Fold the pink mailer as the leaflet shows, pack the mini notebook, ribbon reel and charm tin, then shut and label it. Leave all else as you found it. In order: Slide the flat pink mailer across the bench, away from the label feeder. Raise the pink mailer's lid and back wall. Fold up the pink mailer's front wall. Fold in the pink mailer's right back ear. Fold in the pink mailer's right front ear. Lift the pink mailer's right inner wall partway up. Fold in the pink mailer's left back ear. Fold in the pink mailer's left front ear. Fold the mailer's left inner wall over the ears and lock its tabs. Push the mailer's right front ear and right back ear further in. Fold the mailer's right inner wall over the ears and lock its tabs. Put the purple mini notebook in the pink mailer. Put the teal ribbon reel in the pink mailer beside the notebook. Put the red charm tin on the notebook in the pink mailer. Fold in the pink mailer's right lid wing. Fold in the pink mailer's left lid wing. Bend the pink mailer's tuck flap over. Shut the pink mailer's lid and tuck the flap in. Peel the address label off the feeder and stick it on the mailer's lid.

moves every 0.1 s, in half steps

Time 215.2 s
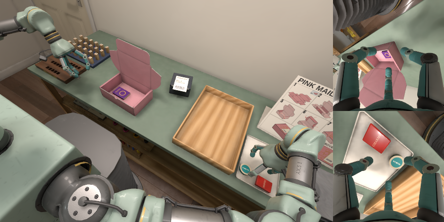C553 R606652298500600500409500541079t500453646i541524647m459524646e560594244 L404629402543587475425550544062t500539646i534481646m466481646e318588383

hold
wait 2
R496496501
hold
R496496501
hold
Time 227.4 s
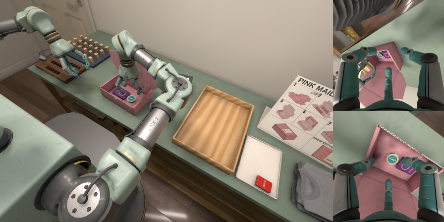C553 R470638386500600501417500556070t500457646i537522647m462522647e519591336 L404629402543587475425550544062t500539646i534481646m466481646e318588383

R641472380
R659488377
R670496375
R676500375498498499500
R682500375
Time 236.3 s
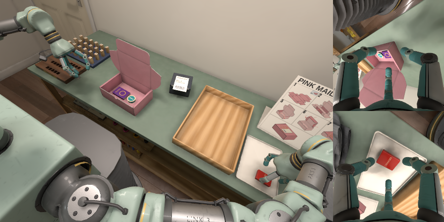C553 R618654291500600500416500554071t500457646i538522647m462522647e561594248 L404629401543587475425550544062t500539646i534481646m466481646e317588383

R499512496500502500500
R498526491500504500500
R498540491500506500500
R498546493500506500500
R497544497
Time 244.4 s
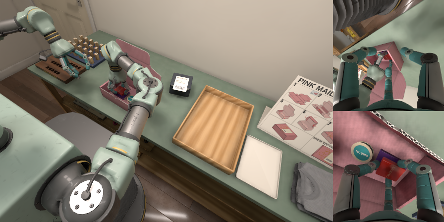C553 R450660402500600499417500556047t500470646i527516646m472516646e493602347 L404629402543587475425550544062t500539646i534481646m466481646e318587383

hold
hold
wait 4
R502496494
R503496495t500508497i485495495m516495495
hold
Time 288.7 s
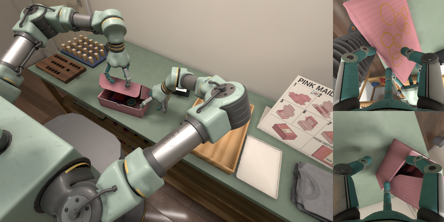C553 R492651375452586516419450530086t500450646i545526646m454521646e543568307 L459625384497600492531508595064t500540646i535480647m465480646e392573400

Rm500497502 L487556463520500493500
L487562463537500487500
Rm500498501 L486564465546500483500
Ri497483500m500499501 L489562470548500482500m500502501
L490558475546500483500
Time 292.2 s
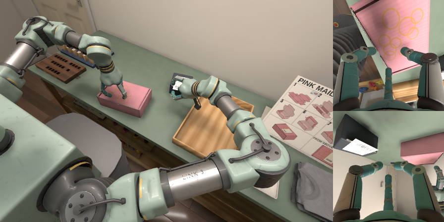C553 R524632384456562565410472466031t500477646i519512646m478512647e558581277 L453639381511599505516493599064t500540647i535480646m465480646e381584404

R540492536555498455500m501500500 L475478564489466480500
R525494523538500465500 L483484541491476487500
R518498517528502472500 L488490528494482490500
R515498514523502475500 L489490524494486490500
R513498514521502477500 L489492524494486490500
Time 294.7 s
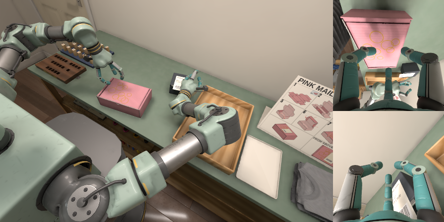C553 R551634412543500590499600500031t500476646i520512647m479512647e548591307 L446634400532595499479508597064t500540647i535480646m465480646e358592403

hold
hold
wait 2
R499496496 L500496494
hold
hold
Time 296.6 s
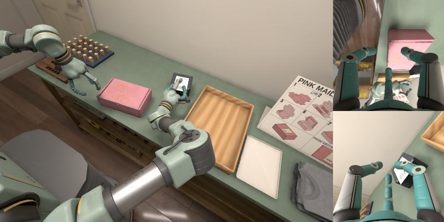C553 R528633392543499590500600501031t500476646i520512647m479512647e526591288 L423633379533594500478508597064t500540647i535480646m465480646e336592384

B476508500
B491503500
hold
hold
L499496496
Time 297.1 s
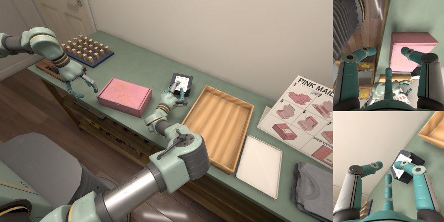C553 R525635389543501590499600500031t500476646i520512647m479512647e521591284 L420634377532595499478509597064t500540647i535480646m465480646e332592379

hold
hold
hold
hold
hold
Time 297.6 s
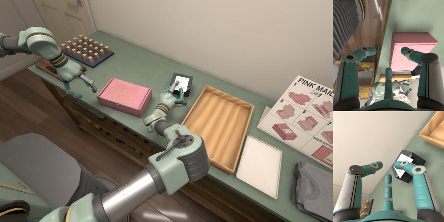C553 R524634388543500590500600500031t500476646i520512647m479512647e521591283 L419634376532595499478508597064t500540647i535480646m465480646e332592379

hold
hold
R499498498
R499516498e499526504
R500536500e500550500 Le502502501
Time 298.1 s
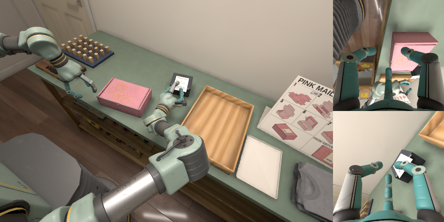C553 R524635388543500590500600500031t500476646i520512647m479512647e521592283 L419633376532595499478508597064t500540647i535480646m465480646e332592379

R501554502e501570498
R504564507e495578503
R507566514
R510562523
R516548533
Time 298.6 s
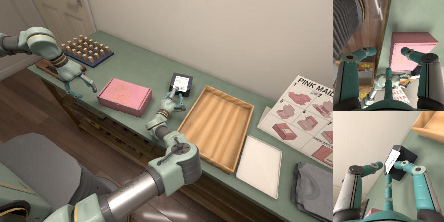C553 R526647391543500590500600500031t500476646i520512647m479512647e520605284 L420634376532595499478508597064t500540647i535480646m465480646e332592379

R520532541
R520516542
R517506536
R510500523
hold
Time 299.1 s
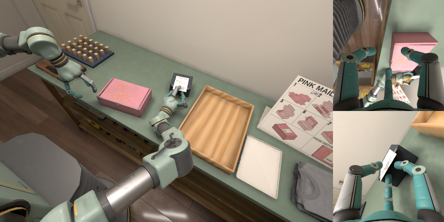C553 R529651399543500590500600500031t500476646i520512647m479512647e516609290 L419634376532595499478508597064t500540647i535480646m465480646e332592379

hold
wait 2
Rt500503501i496497500m504497500
R499494498t500504501m505497500
Rt500505500i495497500m505497500e501512496
R501492498t500506500i495497500m505497500
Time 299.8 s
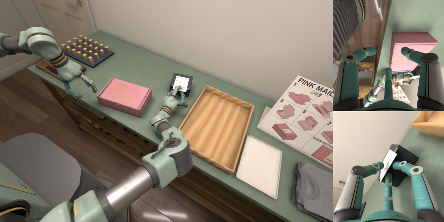C553 R529651399543500590500600500023t500480647i517510647m483509647e516609290 L419634376532595499478508597064t500540647i535480646m465480646e332592379

Rt500506500i495497500m505497500
R499494498t500505500i495497500m505497500
Rt500506500i495497500m506497500
R499496498t500506500i495497500m506497500
Rt500506500i495497500m506497500
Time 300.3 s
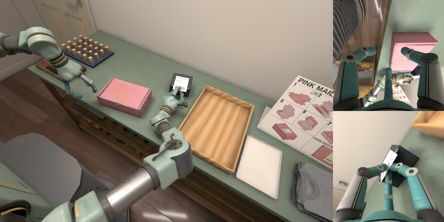C553 R529651399543500590500600500005t500489647i510505647m491505647e516610289 L419634376532595499478508597064t500540647i535480646m465480646e332592379

Rt500506499i495497499m506497499
Rt500503499i496498498m504497498
R499492498t500506496i492495494m508494494
R498474493t500510494i487492491m513491491
R493452488t500511493i487492491m513491490
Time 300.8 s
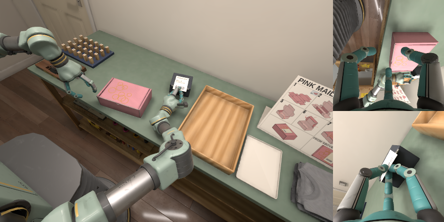C553 R530650399543500590500600500000t500492647i506504646m494504647e517609289 L419634376532595499478508597064t500540647i535480646m465480646e332592379

R489430478t500512494i487492492m514491491
R487414472t500511494i487492492
R487412470
R487422472
R491444481
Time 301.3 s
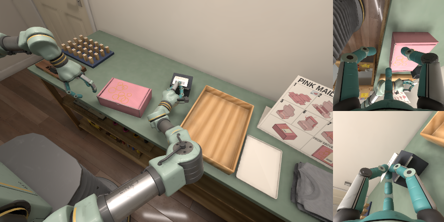C553 R528637395543500590500600500000t500492647i506503646m495504647e521600283 L419633376532595499478508597064t500540647i535480646m465480646e332592379

hold
hold
hold
hold
hold
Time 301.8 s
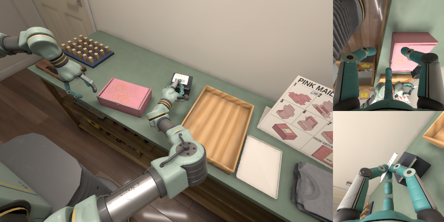C553 R527632394543500590500600500000t500492647i506503646m495504647e522598282 L419634376532595499478508597064t500540647i535480646m465480646e332592379

R457488482e496494507 L516498510t500492500i493504500m507504500
R411480468 L533500523t500488500i490506500m510506500
R364478458500504500500 L552500537t500488500i490506500m510506500
R341486454500506500500 L563502544t500488500i490506500m510506500
R322496453501508498500e458560557 L573500552t500488500i490506500m510505500
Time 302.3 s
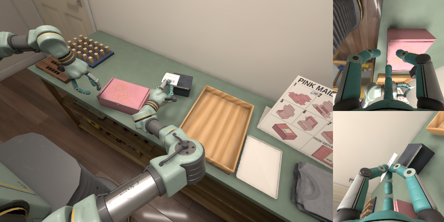C553 R510630388544500590500600500000t500492647i506503646m495504647e521599284 L426634381532595499479509597038t500526647i524486646m476487646e338592380

R316504453501508498500e442578569 L578500556502502501500t500497499i496502499m504502499
R313512455501508498500e424602577 L580500558t500487494i484509492m516509492
R319518458500510500500e407618577 L580500556t500498500i497501500m503501500
R332526464 L577500554t500489496i488507494m512507494
R351534469501508498500m513492491 L572500550t500504503i504498504m496498504
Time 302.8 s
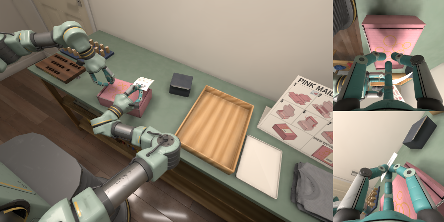C553 R478632381549500587500600500000t500492647i506503646m495504647e507618298 L440635391532595499479508598014t500515645i512493644m487493644e355591381

R382542477 L561500543t500496499i495503498m505503498
R411546485502504499500 L549500534502502499500t500489495i486508492m514508492
R446534492 L532498521t500503502i504498503m496498503
Lm492495505
R488506497 Li509495505
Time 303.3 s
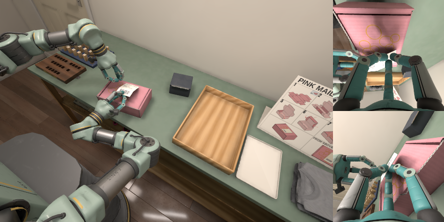C553 R458641377551500586500600500000t500492647i506503646m495504646e492634302 L451635399532595499481508598010t500514646i511494645m489494645e365590380

hold
hold
L501498498
R501500498498500499500 L505498497
R501506498493500502500 L523502490
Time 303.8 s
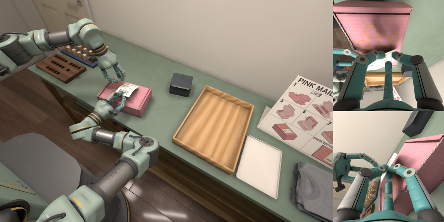C553 R457641377551499586500600500000t500492647i506503646m495504646e492634303 L451635400532595499480508598018t500517647i515492647m485491647e365590380

R501514496486500505500 L546506481
R501516496477500508500 L567520472
R501514496468500512500e505490503 L577532469
R501506496473500509500e505486505 L565546474
R499502498482500506500 L544552481
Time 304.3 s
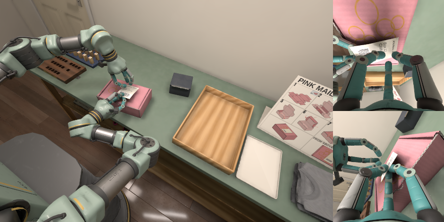C553 R457644377551515585495599485000t500492647i506503646m495504646e492634303 L463640396532595499481508598018t500517647i515492647m485491647e376592377

R499498498 L523546490
R499496498498500501500 L510536494
R499496498 L503528497
L501522496
Li501499500
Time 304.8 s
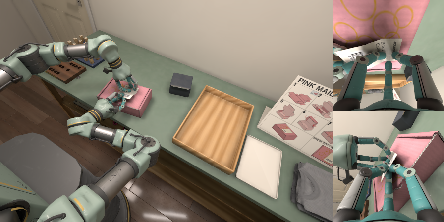C553 R457645377551519584494598482000t500492647i506504646m495504646e492634303 L466647395532595499480507598016t500517647i513493646m485491647e379597376

Lt500501500i503498501
Li504497502
Lt500503501i505497502
Li506497502
Lt500504502i507496503
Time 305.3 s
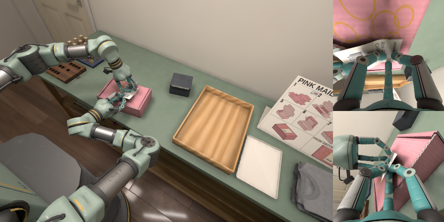C553 R457645377551519584494598482000t500492647i506504646m495504646e492633303 L466647395533595500481507598015t500515645i512493645m485491647e379597376

Rt500508496i490494494m510493494
Rt500503499i497498498m503498498 Lt500505502i508496503
Rt500499500i501500500m499500500
Rt500498500i502501500m498501500 Lt500506503i509495504
Rt500497500i502501500m497501500 Li510495504
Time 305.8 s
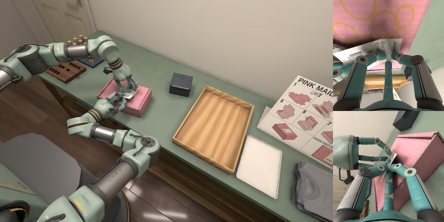C553 R457644377551519584494598482002t500490647i508505647m494505646e492633303 L466647395533595500481507598015t500516646i512493645m485491647e379597376

Rt500496499i503502499m496502500 Lt500506503i510494504
Rt500491499i507504500m488506500 Lt500507503
Rt500493499i507504500m486506500 Li511494505
Rt500496500m485506501
Rm487504502 L497512497i511493505
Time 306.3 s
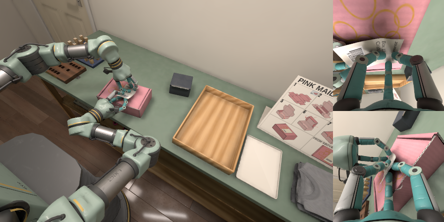C553 R457644377551518584494598482018t500481646i514508646m487509645e493633303 L466647395533595500481507598017t500517646i514493645m485491647e379597376

Lt500506502
Rm491503502 Lt500506502
Rm494503502 Li510492505
Rm498503502
R497500495m500503501 Li511491505
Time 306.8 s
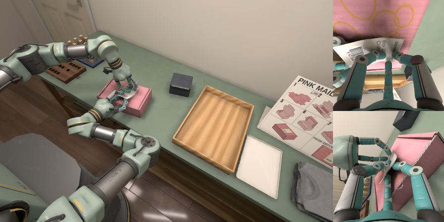C553 R457644377551519584494598482026t500481646i516509646m477510647e493633303 L466647395533595500481507598018t500518647i515493646m485491647e379597376

R493502481m502502501
R490502468m503502500 Li511491505
R489502470m504502500
Rm504502500 Li512491505
Rm504502500 Li512490505
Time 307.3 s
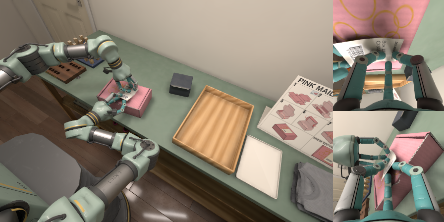C553 R456645373551519584494598482023t500481646i516509646m480510647e492637301 L466647395533595500481507598019t500518647i514492646m485491647e379597376

R499500496m504502500 Lt500505501
L499514498t500504501i512492505
Rm503502500 Li512493505
R502500494 Lt500503501
R499498479 Lt500502501
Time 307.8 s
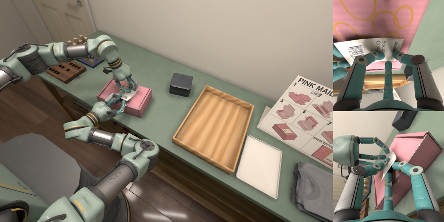C553 R455645373551519584494598482021t500481646i516509646m484509647e492637301 L466647395533595500481507598020t500520647i515489646m485491647e379597376

R504496462500498500500 Li513494505
R530488450500490500500
R564478447500478500500m499500500 L499510496t500501501i513495505
R596472449501466498500m498499500e654360425 L499496496
R614468452500458500500e665318399 L498478491i513496506
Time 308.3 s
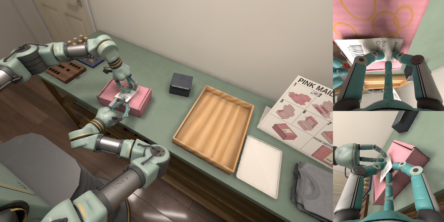C553 R463643365543518589496598482021t500481646i516509646m484511647e505631293 L466647395533595500481507598020t500519647i515489647m485491647e379597376

R618468455500454500500m499499500e653298375 L487470461i513496505
R615468456500454500500e628312352 L475470431t500498499i511497504
R606468460498452501500 L468486419i504499501
R599472464498450501500 L470508428t500498499i492504496
R586476471498452501500 L480526449i489505495
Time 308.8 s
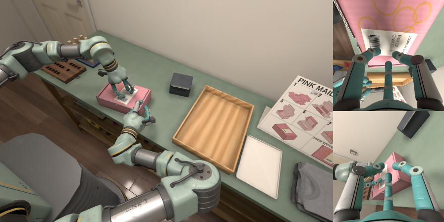C553 R485637358514517598501598482022t500481646i516509646m483510647e530597265 L462644384532595500480507598026t500518647i525487651m485491647e374596378

R574482478498456499500e534458356 L489534472
R550490484498468499500e517486403 L495528488i495502498
Re508502446 L497518497
hold
Li502499501
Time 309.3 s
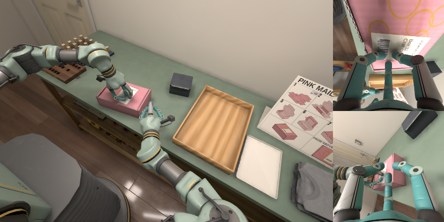C553 R494635355494518598505598482022t500481646i516509646m483510647e534592246 L461647381532595500480507598018t500518646i514492646m485491647e372599378

R498498499
Li503499502
hold
Li504500502
hold
Li505499503
Lt500501501
R495498503 Li506499503
hold
Li507499503
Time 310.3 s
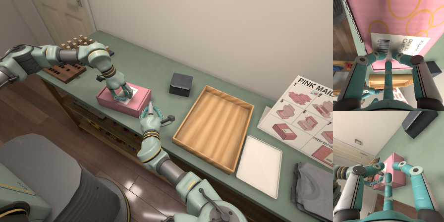C553 R494635355493518598505598482022t500481646i516509646m483510647e534592246 L461647381532595500480507598017t500517646i513492646m485491647e372599378

Lt500501501
hold
Li508499503
hold
R499494496t500493500i506504500m494503500 L494498498t500508501i515495503m494497500
R502488484t500485500i514508500m487507500 L485468500t500519501i524490502m487492500
R505478472t500478500i520511500m481511500 L468432504t500530500i535483501m480489500
R506470460t500481500i518510500m483510500e503496449 L440400507t500525499i537481498m481489500
